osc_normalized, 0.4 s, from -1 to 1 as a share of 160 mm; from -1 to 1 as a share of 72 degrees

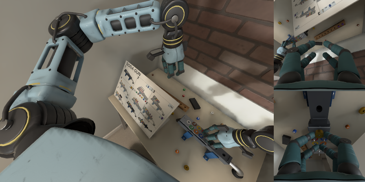R 398 -212 973, 12 32 -94, -94 34 0, 17, tips 18 -17 130, 19 17 131, -19 6 128, -19 -7 127. L 474 69 1211, 17 -21 -96, 77 64 0, 19, tips 19 18 131, 19 -18 131, -19 -17 131, -19 17 131. Base. Camera 118 38 1498, 52 31 -80, 50 -86 0

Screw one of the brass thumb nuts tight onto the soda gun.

[0.040, -0.062, 0.001, 0.001, 0.000, -0.618, 0.96, 0.000, 0.000, 0.000, 0.000, 0.000, 0.000, 0.000, 0.000, 0.000, 0.000, 0.000, 0.000, 0.000, 0.000, 0.000, 0.000, 0.000, 0.000, 0.65, 0.000, 0.000, 0.000, 0.000, 0.000, 0.000, 0.000, 0.000, 0.000, 0.000, 0.000, 0.000, 0.000, 0.000, 0.000]
